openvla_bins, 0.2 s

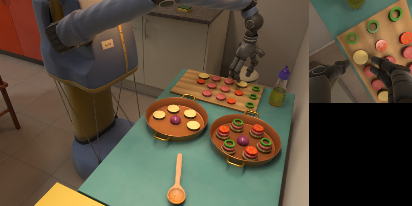R 428 -134 1310, 0 81 59, -85 31 -42, 55, tips 0 -40 176, 15 38 178, -15 38 178. Base. Camera 729, 0 -81 -59

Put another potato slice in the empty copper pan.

130 134 129 128 128 128 102 128 125 128 128 131 128 128 130 128 128 128 128
